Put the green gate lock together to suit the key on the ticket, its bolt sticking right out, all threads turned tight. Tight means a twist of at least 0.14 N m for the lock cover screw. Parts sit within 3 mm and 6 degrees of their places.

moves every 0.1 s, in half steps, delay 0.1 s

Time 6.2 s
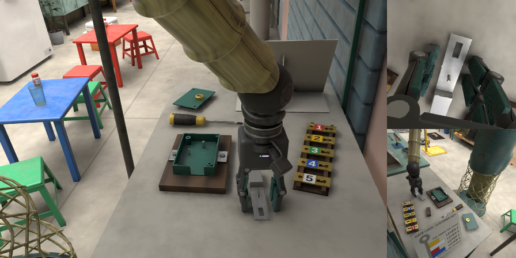C532 R524616370500600500400500504037e458477312

hold
hold
hold
R498484499
R497462501500502500500
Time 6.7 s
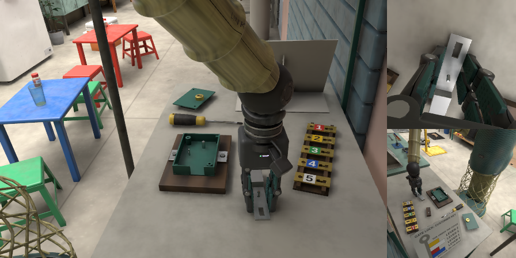C532 R524615370500600500400500504028e457476312

R496434507500512500500
R492418512500526500500
R485428521500552500500e473444518
R479448530500576500500e479444538
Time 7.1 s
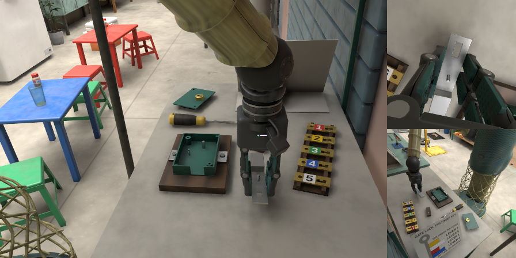C532 R523603371500600500401500514028e453468313

R475474532500584500500
R474488534500586500500
R474496534500586500500
R474498534500586500500
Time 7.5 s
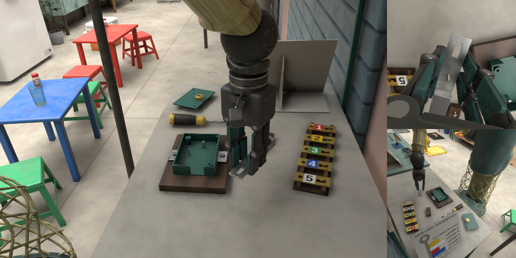C532 R517597379500600500433500575028e449453330

R475498532500586500500e487468576
R475496532500586500500
R475498532500586500500
R476498535500584500500
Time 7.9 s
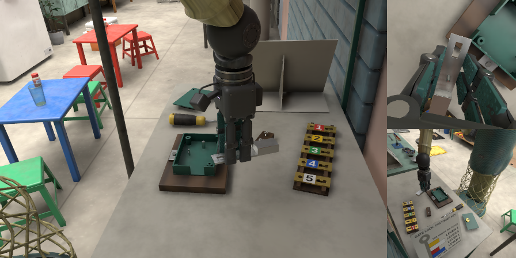C532 R512597385500600500486500599028e447448343

R474498534500586500500
R473498531500586500500
R475496532499584497500e474482583
R474498534499586497500e472486584
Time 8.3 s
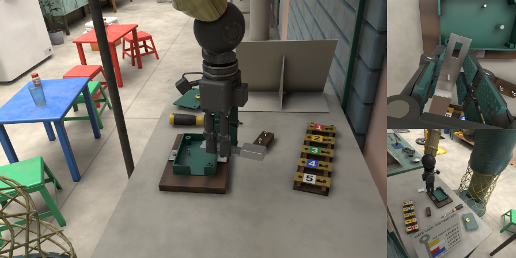C532 R506597393500600500557500582028e441442367

R474500534500586500500e472490584
R475498532500586500500e469492585
R475496532498584499500e465494583
R476500530498580499500
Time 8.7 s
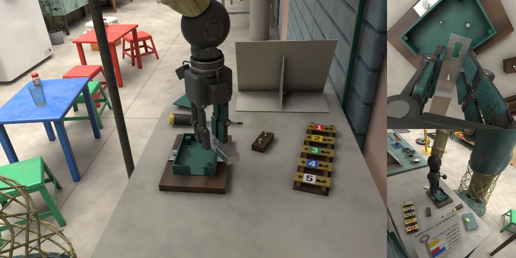C532 R502597400500600501593500537028e437440381

R480512526498566499500
R487524518500546500500
R493528510500524500500
R497524501
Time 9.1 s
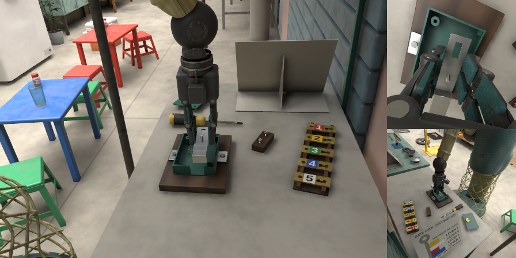C532 R498599406500600500599500487028e432442396

R498514499
hold
hold
hold
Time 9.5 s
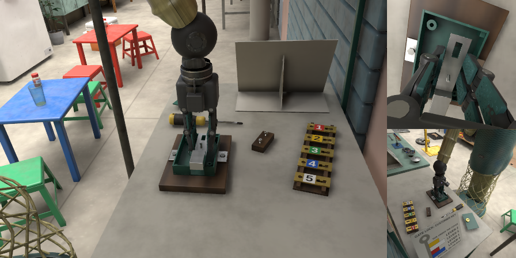C532 R497603406500600500599500484028e434444397

R498500499499502502500
R496504498
R496510498
R498514499498500499500
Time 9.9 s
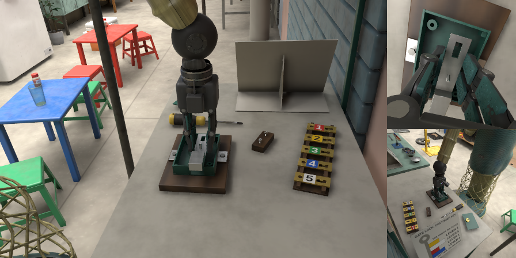C532 R497604406500600500599500483028e434444397

R500518500
R499518502
R499518502
R500514500
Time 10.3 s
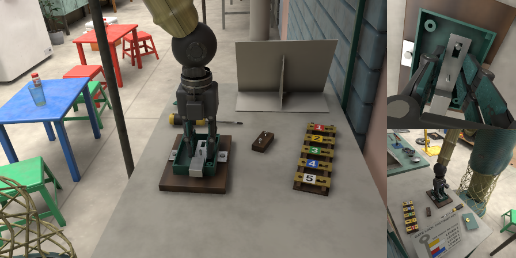C532 R497608406500600500599500483028e436447398

R498508499
hold
R500498500
hold
hold
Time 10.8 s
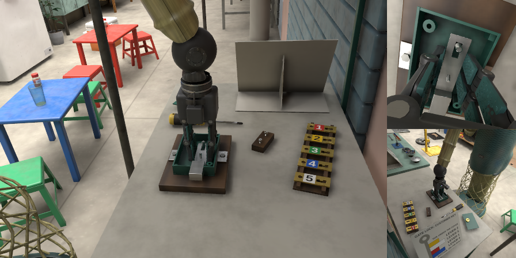C532 R497610406500600500599500483028e438448398

hold
R498500499500500500510
R500500500500500500506
hold
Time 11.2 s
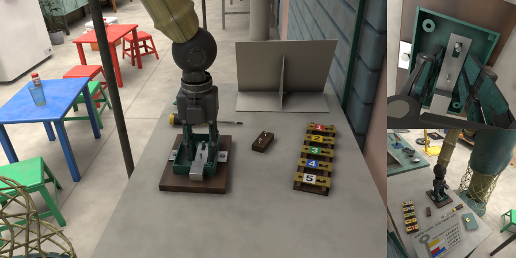C532 R497610405500600500599500483037e438448398

hold
R500494500
R498482499
R498472499
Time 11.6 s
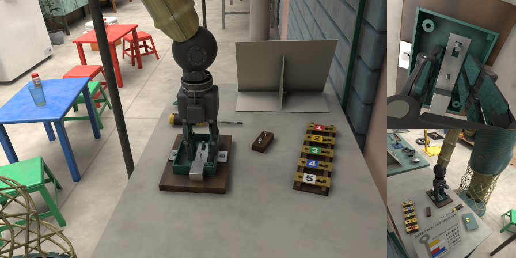C532 R497609405500600500599500483034e438448398

R499468502
R512460499500492500500
R534448495500480500500
R564454487500462500500
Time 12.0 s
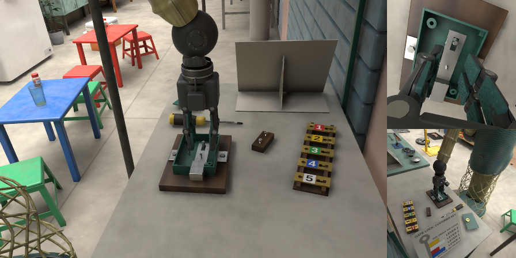C532 R499601405500600500599500488034e434444397

R597478481500442500500e550520431
R616498477502430501504e571542419
R623504477502426501500e572554422
R621502477500426500500e571560426
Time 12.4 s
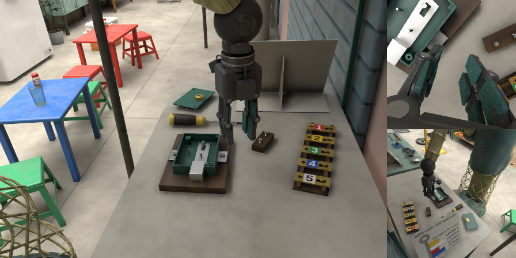C532 R524597400499600500592500540038e446450379

R619498481501428498500e566566430
R622500478501426498500e562574433
R621504477501426498500
R600516483501440498500
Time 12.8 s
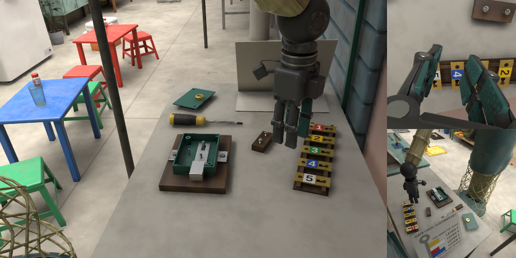C532 R551597394499600500556501583038e460467364

R561536490501462498500
R528544498501480498500
R510538503
R501524503
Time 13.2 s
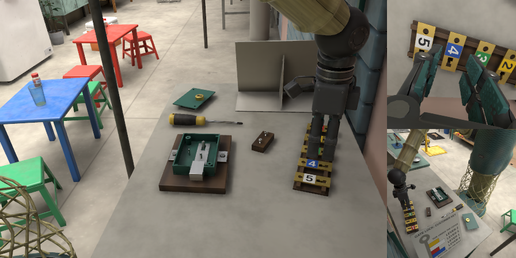C532 R560604392499600500540501592038e466478361

R498508504501500498500
hold
R497500501
hold
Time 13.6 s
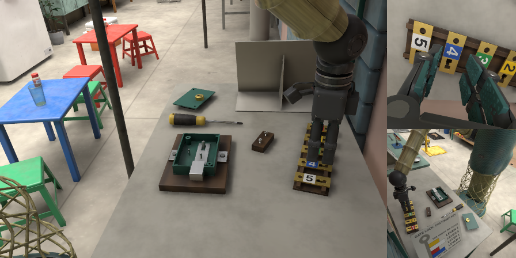C532 R560606392500600500540500592038e466479362

R498506499
R496514498
R496526498
R498530499
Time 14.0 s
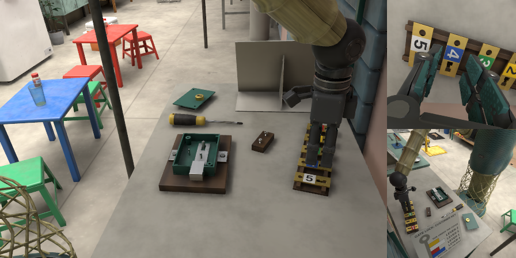C532 R559609392500600500540500592038e467481362

R500524500
hold
hold
hold
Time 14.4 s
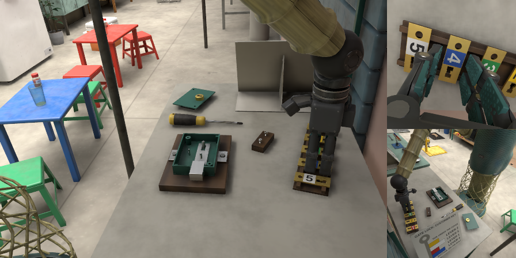C532 R559612392500600500540500592038e468483362

R500500500500500500481
hold
hold
hold
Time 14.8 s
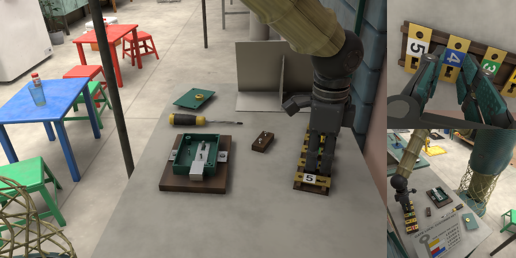C532 R559612392500600500540500592028e468483362

hold
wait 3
R500484500
R497462501500502500500
R485436504500508500500
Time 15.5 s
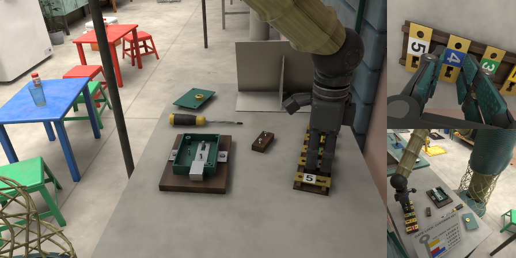C532 R559609392500600500540500591028e467480362

R467424508498520499500e468430502
R430442514498542499500e454414517
R396470520499562502500e443410543
R378488524499572502500
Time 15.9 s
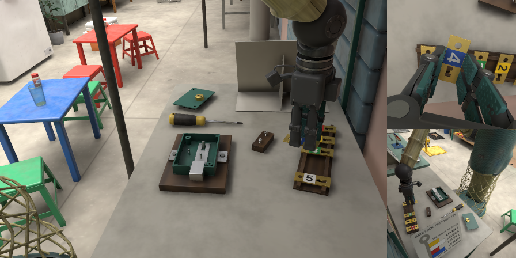C532 R544597395501600500566499575028e457462367

R378494524499572502500
R378498524499572502500
R378500524499574502500
R377500523499574502500
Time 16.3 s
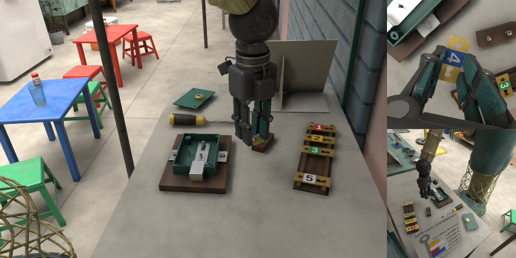C532 R521596400501600500594499535028e446450379

R383502524501570503500
R413518517501552503500e462482546
R444534510499534502500e489504530
R474538507501518503500e507514517
